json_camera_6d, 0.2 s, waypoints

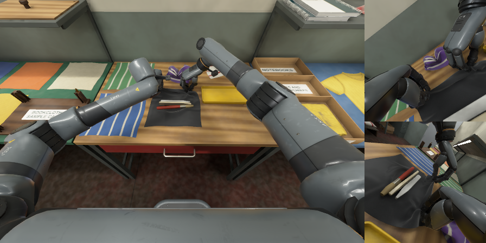R 35 -173 743, -1 57 82, -100 0 -1, 0, tips 17 44 121, 24 57 124, 6 57 124, -13 53 121. L -114 -174 706, 7 49 87, 0 87 -50, 0, tips 17 -44 121, 24 -57 124, 6 -55 124, -13 -52 121. Base. Head 0 55. Camera 1305, 0 -57 -82
{"right": {"position": [0.035, -0.173, 0.743], "rotation": [0.003, 0.821, -0.571, -1.000, -0.003, -0.008], "gripper": 0.000, "thumb": [0.017, 0.044, 0.121], "index": [0.024, 0.057, 0.124], "middle": [0.006, 0.057, 0.124], "ring": [-0.013, 0.053, 0.121]}, "left": {"position": [-0.114, -0.174, 0.706], "rotation": [0.998, -0.033, -0.061, -0.002, 0.869, -0.495], "gripper": 0.000, "thumb": [0.017, -0.044, 0.121], "index": [0.024, -0.057, 0.124], "middle": [0.006, -0.055, 0.124], "ring": [-0.013, -0.052, 0.121]}, "base": [0.000, 0.000, 0.000], "head": [-0.001, 0.959]}

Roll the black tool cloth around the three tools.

{"right": {"position": [0.036, -0.175, 0.737], "rotation": [-0.034, 0.818, -0.574, -0.999, -0.030, 0.017], "gripper": 0.000, "thumb": [0.018, 0.054, 0.116], "index": [0.023, 0.046, 0.120], "middle": [0.006, 0.054, 0.122], "ring": [-0.013, 0.054, 0.121]}, "left": {"position": [-0.114, -0.175, 0.704], "rotation": [0.998, -0.033, -0.061, -0.001, 0.869, -0.496], "gripper": 0.000, "thumb": [0.019, -0.056, 0.116], "index": [0.023, -0.047, 0.120], "middle": [0.006, -0.052, 0.122], "ring": [-0.013, -0.052, 0.121]}, "base": [0.000, 0.000, 0.000], "head": [-0.001, 0.959]}
